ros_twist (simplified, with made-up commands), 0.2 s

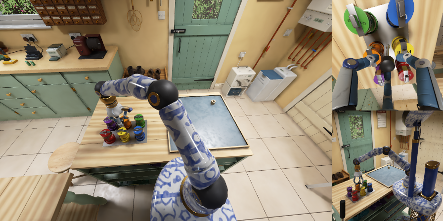R 456 395 147, 1 0 -100, -76 65 -1, 46, tips 0 -31 146, 27 16 146, -27 15 146. Base. Head -4 50. Camera 17 145 743, 64 -5 -77, -8 -100 0

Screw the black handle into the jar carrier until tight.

twist: {linear: {x: 0.002, y: -0.001, z: 0.001}, angular: {x: -0.05, y: 0.00, z: 1.96}}
gripper: {position: 0.039}
thumb: {thumb_x: 0.000, thumb_y: 0.030, thumb_z: 0.000}
index: {index_x: -0.023, index_y: -0.013, index_z: 0.000}
middle: {middle_x: 0.018, middle_y: -0.013, middle_z: 0.000}
cmd_vel: {linear: {x: 0.000, y: 0.000}, angular: {z: 0.00}}
head: {pan: 0.00, tilt: 0.00}
